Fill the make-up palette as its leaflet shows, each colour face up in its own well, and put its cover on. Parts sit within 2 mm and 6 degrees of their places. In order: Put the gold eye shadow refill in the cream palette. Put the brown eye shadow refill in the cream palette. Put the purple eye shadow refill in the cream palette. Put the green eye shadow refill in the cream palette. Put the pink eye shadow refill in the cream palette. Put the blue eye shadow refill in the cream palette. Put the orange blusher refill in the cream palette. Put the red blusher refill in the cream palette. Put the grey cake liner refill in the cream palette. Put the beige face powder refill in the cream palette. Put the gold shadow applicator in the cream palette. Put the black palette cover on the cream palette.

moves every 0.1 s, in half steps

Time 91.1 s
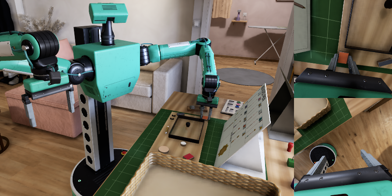C523 R430580398501600500434500425110e348541441 L583650529500600500407500536029e588567617

hold
L500498503500500500494
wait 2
L499498501
hold
L500496503
L504482507
L513468515e496486516
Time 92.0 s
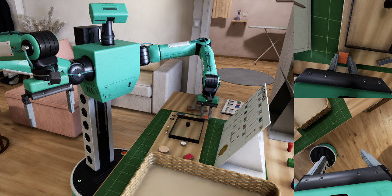C523 R430580398501600500434500425110e348541441 L583649529500600500407500536029e588566618

L532470539500502500500e492488537
L554478560e489496558
L564488569500502500500
L567494572500504500500
L567498575500504500500
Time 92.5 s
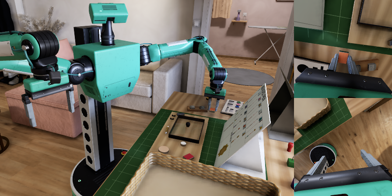C523 R430580398501600500434500425110e348541441 L598643544500600500408500538029e585566633

L567500575499504499500e483508553
L565500573499504499500
L567498572501504499500
L567498572501504499500
L567498572500504500500
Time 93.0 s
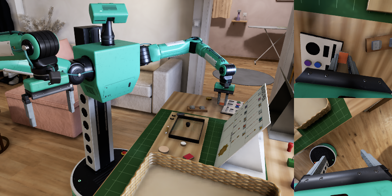C523 R430580398501600500434500425110e348541441 L617644564500600500409500542029e580570648

L567498572500504500500e488508527
L567500572e491502519
L565504571501504499500e493504513
L561508566e493510513
L545512551500502497500e499506504
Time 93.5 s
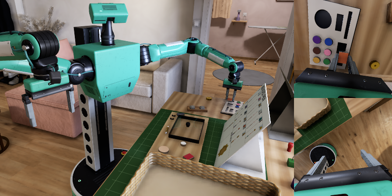C523 R430580398501600500434500425110e348540441 L635645584499600500411499545029e577572654

L529516533
L515510517
L503502506500500500500
hold
hold
hold
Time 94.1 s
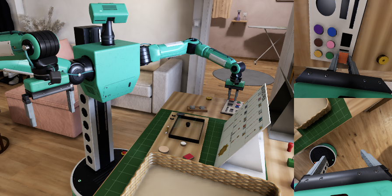C523 R430580398501600500434500425110e348541441 L640647588500600500411500546029e577573654

L497502500
L496506499
L497508500
L497508500
L499508501
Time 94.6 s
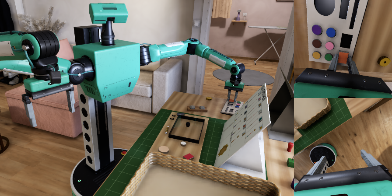C523 R430580398501600500434500425110e348541441 L639649588500600500411500546029e577573654

L499508501
hold
hold
L499502501500500500510
L499502501500500500505
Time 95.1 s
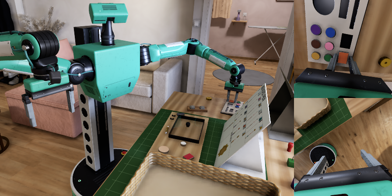C523 R430580398501600500434500425110e348540441 L639651588500600500411500546039e577573653

L499500501
hold
L497496500
L496478496
L490458488500500500512
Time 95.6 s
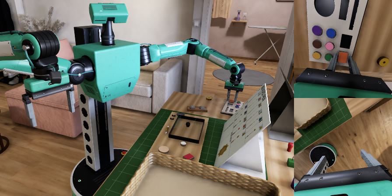C523 R430580398501600500434500425110e348541441 L639648587500600500411500545036e577573654

L471456458500502500500
L454464429500506500500e511484477
L444480414500508500500e516482466
L441490411500508500500e519482457
L441496411500508500500e521484449
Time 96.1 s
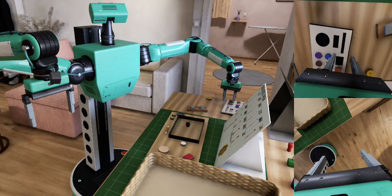C523 R430580398501600500434500425110e348540441 L625641566501600500414500551046e580569647

L441496411499508501500
L440498412499510501500
L441498411500510500500
L441500411500508500500e519484427
L441498411499508501500
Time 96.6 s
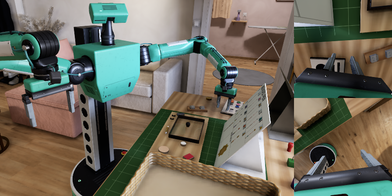C523 R430580398501600500434500425110e348540441 L609641541500600500418500558046e585566630

L441496411499508501500
L443500412500508500500e512490418
L443498412499510499500e509492415
L441498411499510499500e505494414
L443500412499508501500e501494409
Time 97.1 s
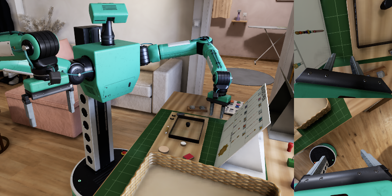C523 R430580398501600500434500425110e348541441 L593641516500600500424500565046e588563608

L443498412499508501500
L441496411500508500500
L443498412500508500500
L443500412497510500500e484502407
L443498412497510500500e478500407
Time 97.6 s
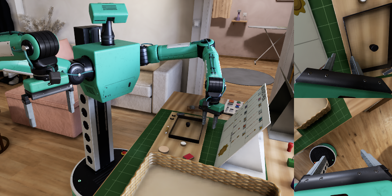C523 R430580398501600500434500425110e348541441 L576641490500600500429500571046e585563583

L443496412500508500500e472506404
L443498412500508500500e468510409
L443498412499508499500e462510409
L443498412499508499500e457512409
L443498412497510500500e453516411
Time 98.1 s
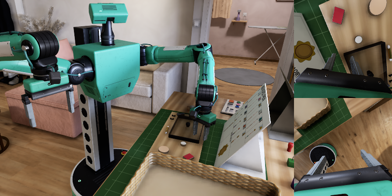C523 R430580398501600500434500425110e348541441 L560641465500600500435500576046e575565557

L443498412497510500500e445516409
L443502415500508500500e438518414
L446504418500508500500e434526415
L456508433497506500500e445524436
L469512457497504500500
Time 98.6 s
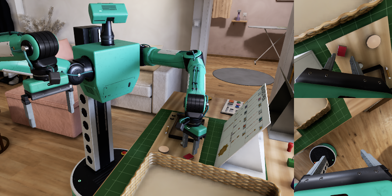C523 R430581397501600500434500425110e348540441 L546643443500600500441500581046e559570535

L487506482
L497500497
hold
hold
hold
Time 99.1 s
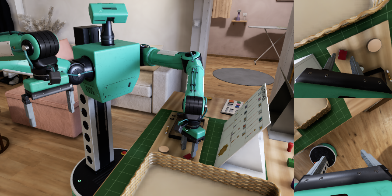C523 R430580398501600500434500425110e348540441 L545644442500600500441500581046e557571533

hold
hold
L502498504
hold
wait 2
L502506504500502500494
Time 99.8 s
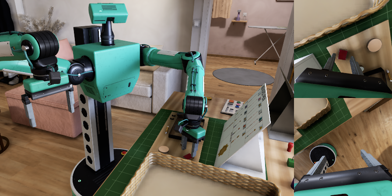C523 R430580398501600500434500425110e348540441 L545644442500600500441500581046e557571533

L503516506
L504524504
L503524503
L500516503
L500508503
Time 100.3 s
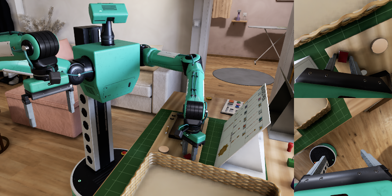C523 R430580398501600500434500425110e348540441 L546649442500600500442500581040e557575533

L500504503499500499497
L497500503500500500497
L499498504500500500500
L500498503500500500494
hold
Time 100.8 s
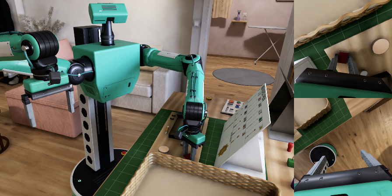C523 R430580398501600500434500425110e348540441 L546650442500600500442500581031e557575533

L499498501500500500494
hold
hold
hold
L505478513500500500494
